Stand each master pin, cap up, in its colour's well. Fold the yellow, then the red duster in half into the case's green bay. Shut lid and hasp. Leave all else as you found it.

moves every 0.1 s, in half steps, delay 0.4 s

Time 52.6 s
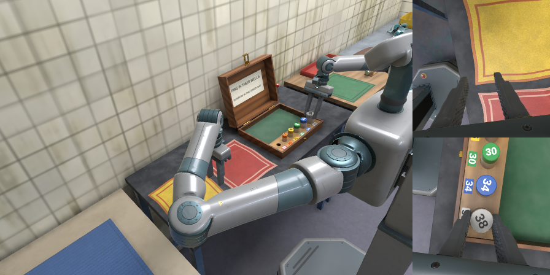C538 R619720560481597483433500575037e716659571 L496700437501600500433500574046e482649355

hold
hold
R503482503
R508450510500502500500e506478501
R518434537500508500500e513472495
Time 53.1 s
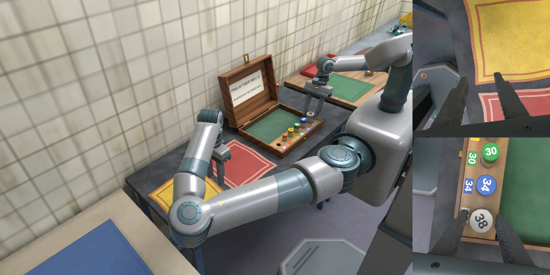C538 R618720560481597483433500575050e716659571 L496700437501600500433500574046e482649355

R532442573500516500500e526476488
R537464607500526500500e532484485
R540484629500532500500e522490489
R526492640500536500500
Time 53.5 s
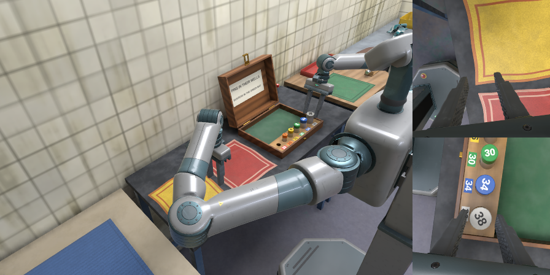C538 R619716561481597483434500575050e716658571 L496700437501600500433500574046e482650355

R508496643500536500500
R485498642502538500500
R466498638502538500500
R451500635504540499500
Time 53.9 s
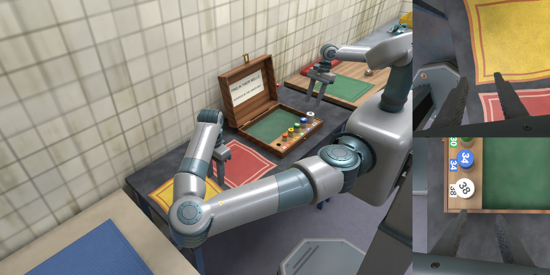C538 R624710578479597485445501584050e721655569 L496700437501600500433500574046e482649355

R443500633502540500500
R441500633502540500500e401498535
R438498632502540500500e393498533
R439498634504540499500e384494531
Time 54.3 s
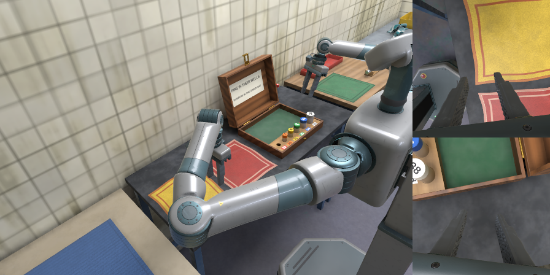C538 R622710602476596489464501593050e716655572 L496700437501600500433500574046e482650355

R439498634504540499500
R440498629504538499500
R441498625504536499500
R446504612504534499500
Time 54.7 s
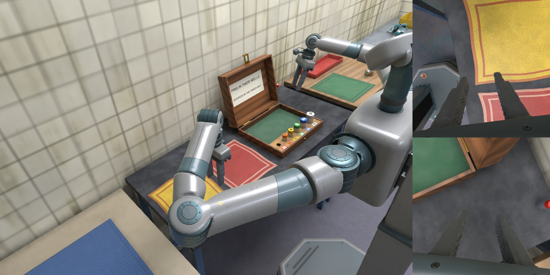C538 R612710624474597494486502599050e701656578 L496700437501600500433500574046e482649355

R454522590504528499500
R466536562504520499500
R479530535
hold
